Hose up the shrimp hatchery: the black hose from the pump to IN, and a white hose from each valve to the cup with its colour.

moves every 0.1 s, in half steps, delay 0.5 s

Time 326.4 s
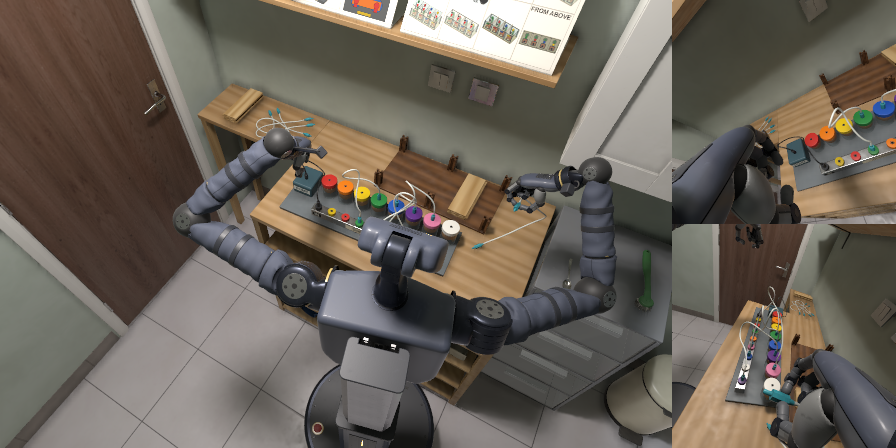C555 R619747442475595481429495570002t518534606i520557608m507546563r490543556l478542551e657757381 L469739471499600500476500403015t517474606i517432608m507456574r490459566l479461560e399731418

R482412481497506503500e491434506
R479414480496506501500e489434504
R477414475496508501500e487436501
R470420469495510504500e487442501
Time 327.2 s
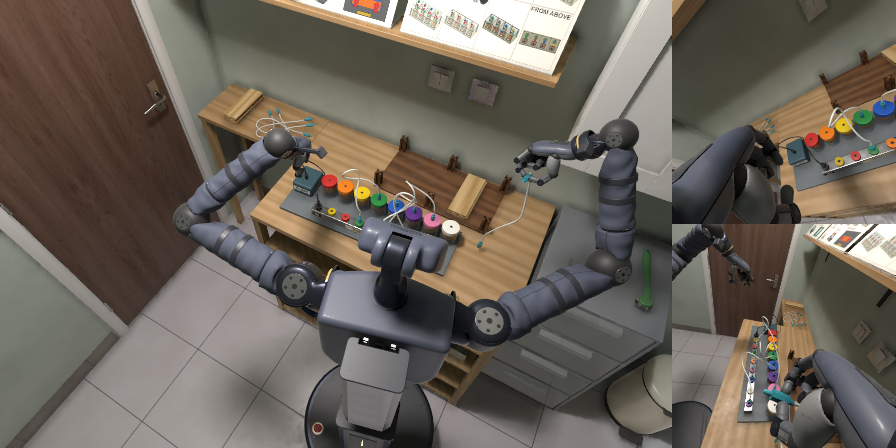C555 R611707434470593479437497577002t518534606i520557608m507546563r490543556l478542551e655730385 L469739471499600500476500403015t517474606i517432608m507456574r490459566l479461560e399731418

R455492453495506504500t502511494i501489493
R468496468497504503500t502513493i502487492
R485500484t501511495i502489493
Rt500507497i501493496
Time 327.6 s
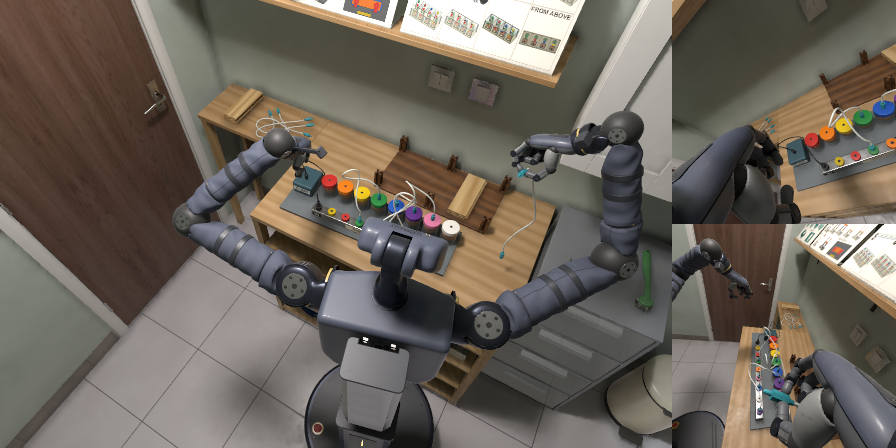C555 R600698423467592478443499582002t518534606i520557608m507546563r490543556l478542551e654723382 L468739471499600500476500403015t517474606i517432608m507456574r490459566l479461560e399731418

R500500500
hold
hold
hold
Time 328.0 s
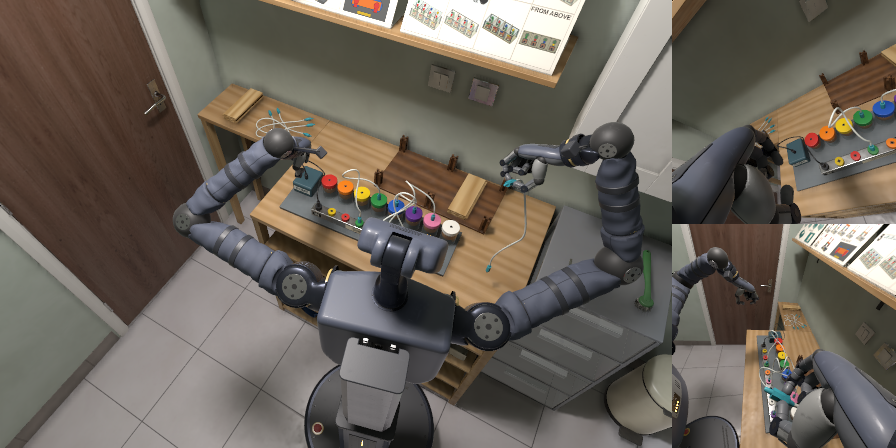C555 R594698417465591477445500584002t519534606i518557608m507545563r490543556l478542551e654722380 L468739471499600500476500403015t517474606i517432608m507456574r490459566l479461560e399732418

hold
hold
hold
hold
